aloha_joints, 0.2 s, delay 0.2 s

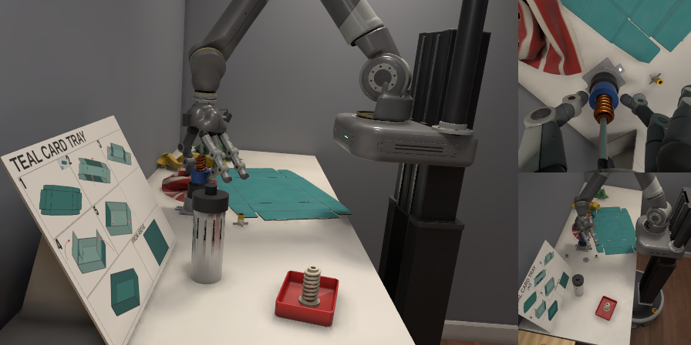R joints 25 32 30 120 -38 39 -122, 518 5 111, 0 0 -100, -72 69 0, 56, tips 0 -41 175, 30 125 157, 0 38 178, -30 125 157. Torso joints 879. Camera 456 1182 405, -8 -97 -24, -100 6 8
[0.437, 0.564, 0.517, 2.099, -0.666, 0.687, -2.129, 0.37, 0.000, -0.041, 0.175, 0.030, 0.125, 0.157, 0.000, 0.038, 0.178, -0.030, 0.125, 0.157, 0.879]

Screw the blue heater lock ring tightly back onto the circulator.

[0.499, 0.584, 0.590, 2.099, -0.739, 0.711, -2.425, 0.31, 0.000, -0.036, 0.176, 0.030, 0.125, 0.157, 0.000, 0.033, 0.178, -0.030, 0.125, 0.157, 0.879]
